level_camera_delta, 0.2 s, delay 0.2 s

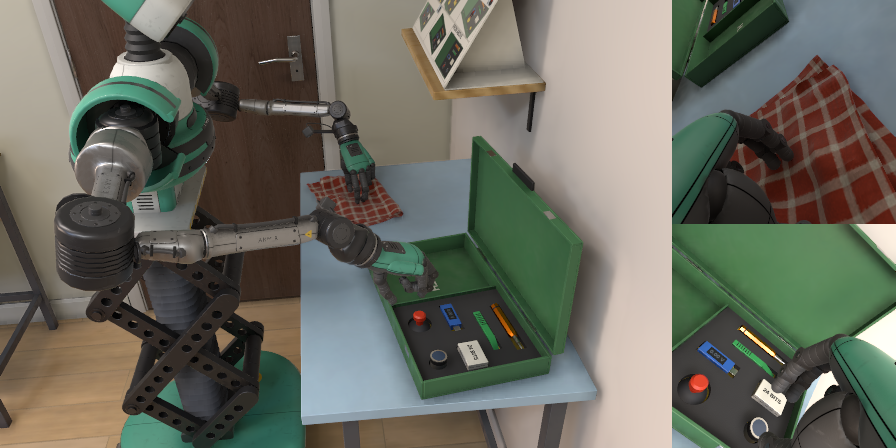R 74 685 825, 12 99 5, 95 -13 29, 35, tips 15 22 124, 23 72 126, 6 72 125, -10 40 66, -22 39 60. L -5 836 1437, 2 100 -4, -37 5 93, 54, tips 15 -13 124, 24 -81 125, 7 -82 125, -10 -40 66, -22 -39 59. Base. Camera 855, -4 54 84, 100 7 0

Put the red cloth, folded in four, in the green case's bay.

R500500500500500500501t500500500i500500500m500500500r500500501l500500500 L500508500500500500500t500501500i500500500m500500500r500500500l501500499 B500500500
